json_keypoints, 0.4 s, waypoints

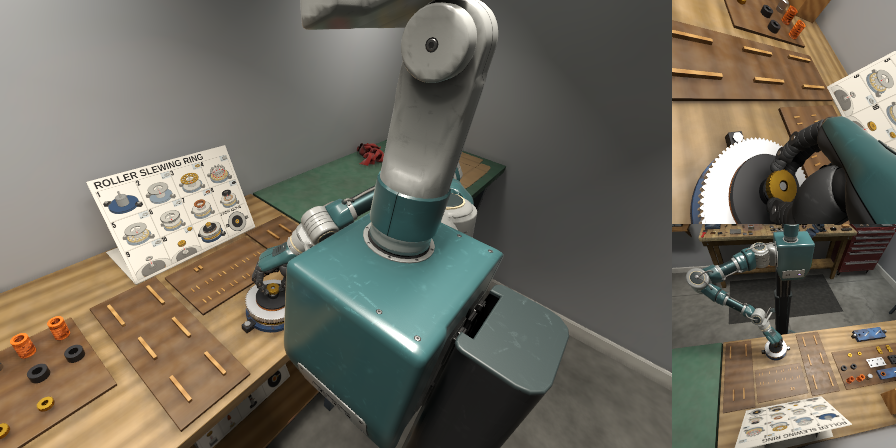R 410 -133 92, 0 1 -100, 70 71 1, 24, tips 12 27 124, 24 64 125, 7 68 125, -10 43 56, -22 42 50. Base. Camera -78 294 757, 49 -66 -57, -75 -65 11
{"arm": {"points": [410.0, -133.9, 212.2, 394.5, -148.3, 92.1, 425.2, -117.2, 92.3], "thumb": [12.0, 27.1, 123.8], "index": [24.2, 63.6, 124.9], "middle": [7.0, 68.0, 125.5], "ring": [-10.4, 43.1, 55.7], "little": [-22.1, 42.0, 50.5]}, "base": [0.0, 0.0, 0.000]}

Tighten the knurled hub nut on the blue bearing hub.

{"arm": {"points": [411.5, -132.8, 211.8, 397.8, -133.6, 91.7, 426.6, -131.9, 91.8], "thumb": [19.2, 61.6, 109.8], "index": [21.9, 48.6, 120.0], "middle": [5.0, 48.4, 117.6], "ring": [-10.1, 42.5, 55.9], "little": [-21.6, 42.0, 50.3]}, "base": [-0.1, 0.0, 0.000]}
